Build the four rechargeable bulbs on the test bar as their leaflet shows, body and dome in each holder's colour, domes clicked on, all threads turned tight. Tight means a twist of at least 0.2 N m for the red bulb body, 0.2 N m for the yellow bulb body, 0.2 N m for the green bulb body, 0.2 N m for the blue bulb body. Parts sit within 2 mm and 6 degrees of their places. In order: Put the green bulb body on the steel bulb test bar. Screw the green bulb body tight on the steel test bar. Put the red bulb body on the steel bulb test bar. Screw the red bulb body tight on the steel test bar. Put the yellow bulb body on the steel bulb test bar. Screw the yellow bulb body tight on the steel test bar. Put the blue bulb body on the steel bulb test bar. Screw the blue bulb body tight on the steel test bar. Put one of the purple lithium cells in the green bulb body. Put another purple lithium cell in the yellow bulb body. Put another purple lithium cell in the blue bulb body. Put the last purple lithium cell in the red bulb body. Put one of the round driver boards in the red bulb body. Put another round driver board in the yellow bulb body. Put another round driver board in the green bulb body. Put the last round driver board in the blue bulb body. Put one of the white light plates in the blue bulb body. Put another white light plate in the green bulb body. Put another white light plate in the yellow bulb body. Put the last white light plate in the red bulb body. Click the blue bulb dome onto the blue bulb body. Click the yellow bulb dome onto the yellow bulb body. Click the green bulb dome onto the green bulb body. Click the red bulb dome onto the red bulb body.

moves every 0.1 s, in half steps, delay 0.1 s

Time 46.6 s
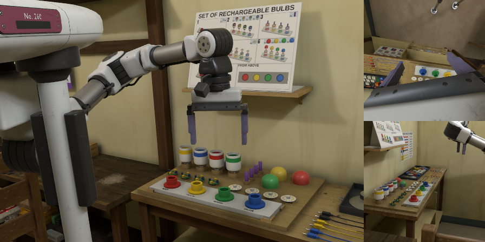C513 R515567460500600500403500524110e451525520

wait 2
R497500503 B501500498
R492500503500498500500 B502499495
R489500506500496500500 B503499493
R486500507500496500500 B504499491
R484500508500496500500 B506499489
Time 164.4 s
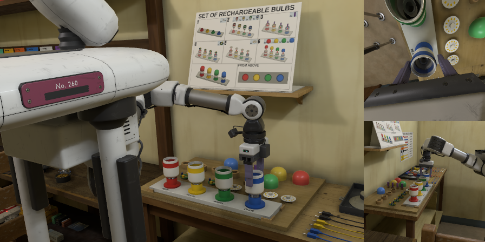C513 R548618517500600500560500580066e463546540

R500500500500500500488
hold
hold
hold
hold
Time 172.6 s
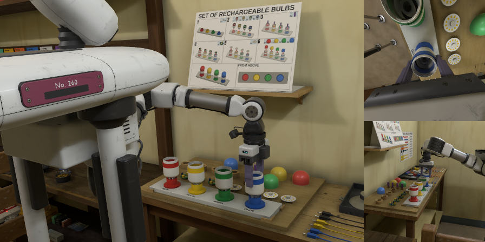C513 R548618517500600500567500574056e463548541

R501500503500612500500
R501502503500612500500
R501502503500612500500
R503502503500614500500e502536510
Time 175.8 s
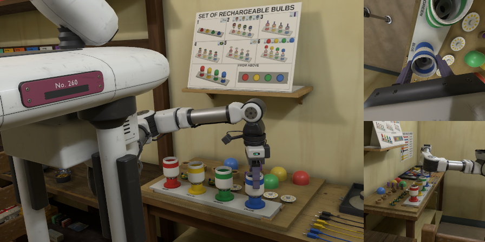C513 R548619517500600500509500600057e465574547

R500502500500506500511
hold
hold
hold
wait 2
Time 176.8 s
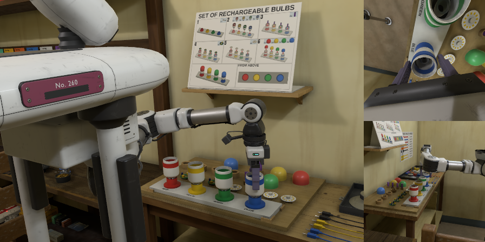C513 R548619517500600500512500599067e465574547

R501444503501482498460
R502442505503464497460
R502446520504434495465
R503454534506408492500
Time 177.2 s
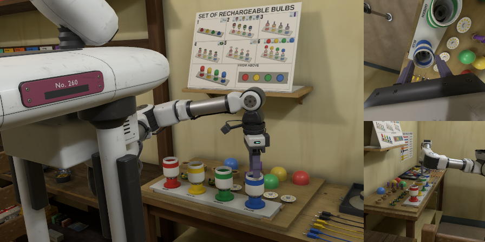C513 R548607518502600502493498600039e464566546

R504472547507398490500
R504488552505396487500
R502500551503396484500
R503506549501396481500
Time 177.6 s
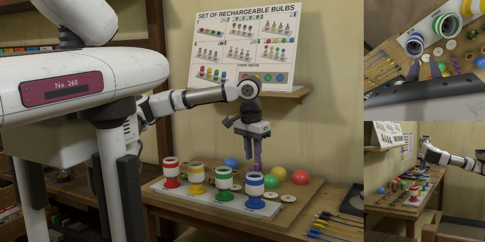C513 R549602526505600508434498575025e461561545

R504510547501396481500
R503514545500396480500
R503516545499396478500
R501516544497398475500
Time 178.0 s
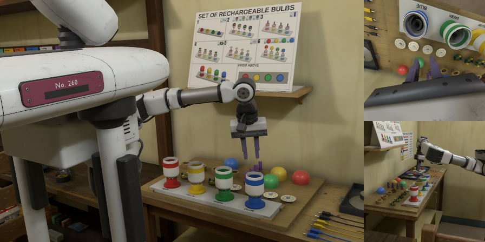C513 R549604536511598515401510509025e456559545

R502518542495398472500
R503518540493398471500
R503520540493398471500e483516504
R503522540492400468500e485522505
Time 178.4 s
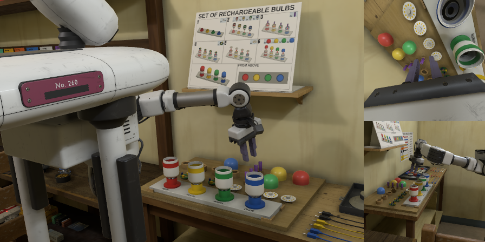C513 R550609546517596523432528432025e451560545

R503522540491400466500e485522505
R502522542489402465500e485524505
R504526543488402462500e487532505
R504530543486402461500
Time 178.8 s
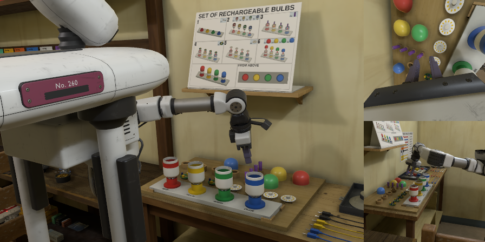C513 R550613555522593530502530405025e448566546

R503534545485404459500
R502536546485408459500
R502538538486426466500
R501536524491448475500
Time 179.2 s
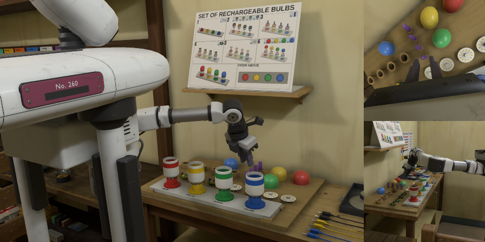C513 R551620565526590536568509428025e446575547

R500522511495474487500
R501508503498492495500
hold
R500500500
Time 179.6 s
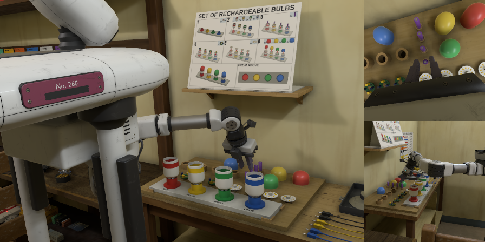C513 R551624567528588537580500440025e445578547

hold
hold
R500510500
R498522499
R498528499
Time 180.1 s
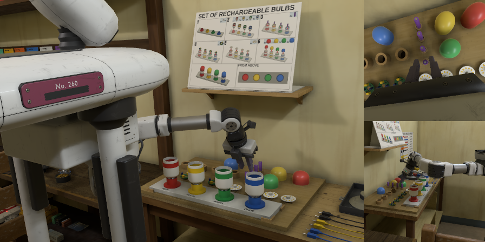C513 R551626567528588537580500440025e445578547

R497524501
R500512500
R500504500
hold
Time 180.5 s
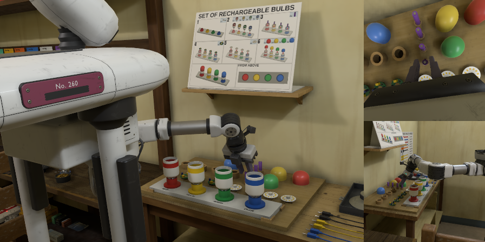C513 R551630567528588537580500440025e445581547

R500500500500500500485
hold
hold
hold
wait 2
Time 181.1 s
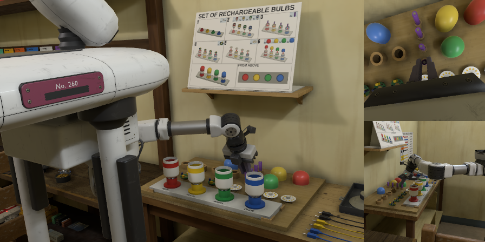C513 R551630567528588537580500440013e445581547

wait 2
R500482500
R497460497
R484442480
R471432462
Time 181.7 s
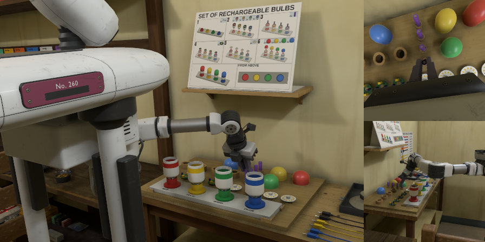C513 R551626567528588537580500440013e445579547

R462426447
R457422438
R452422434e469464491
R448426433
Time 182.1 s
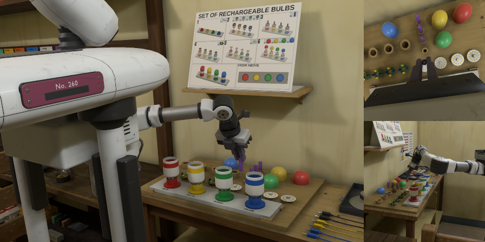C513 R543611556528588538580500440013e439570546

R447432430
R448444428
R453468437
R461496449
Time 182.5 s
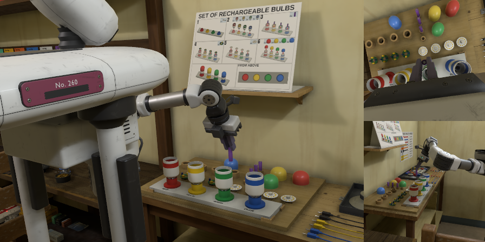C513 R532596542528588538580500440013e431563544

R475528466
R489550485
R497554497
R498546499
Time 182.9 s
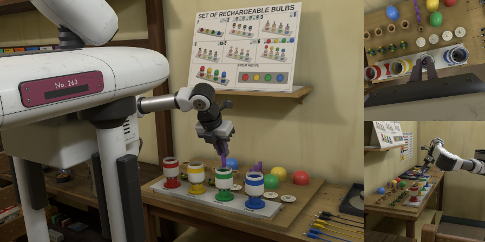C513 R526600534528588538580500440013e428564543

R499526497
R501510498
hold
hold
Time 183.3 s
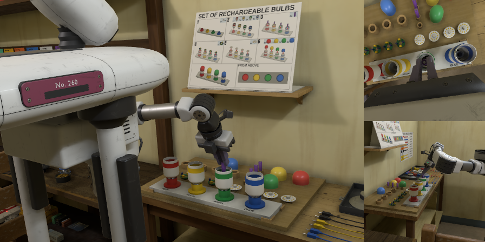C513 R526607534528588538580500440013e427567543

hold
R499498502506498496500
R499500502510498491500
R499506502513500490500
R499512502513500490500
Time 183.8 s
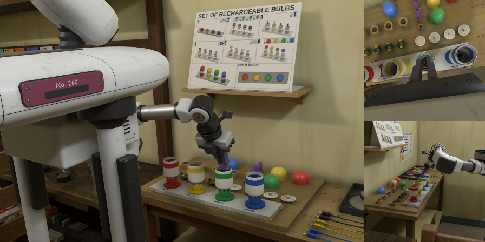C513 R526607534530586541581500441013e426567543

hold
hold
R501500498
hold
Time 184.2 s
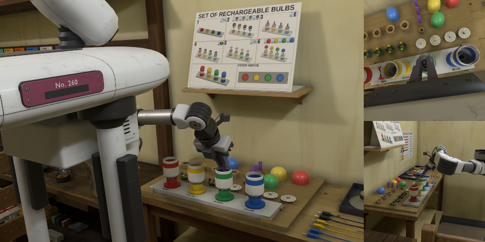C513 R526608534534582546581500441013e425569543

hold
hold
R500510500
R498522499
R498530499
